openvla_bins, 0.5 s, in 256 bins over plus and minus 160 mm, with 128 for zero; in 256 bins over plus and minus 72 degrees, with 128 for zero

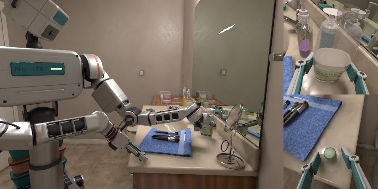R -5 285 785, 66 65 38, 39 14 -91, 58. L 405 192 1033, 57 39 73, 76 9 -64, 79. Camera 428, -1 -99 -15

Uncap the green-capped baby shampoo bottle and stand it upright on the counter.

128 128 128 128 128 128 102 129 128 128 128 128 128 202
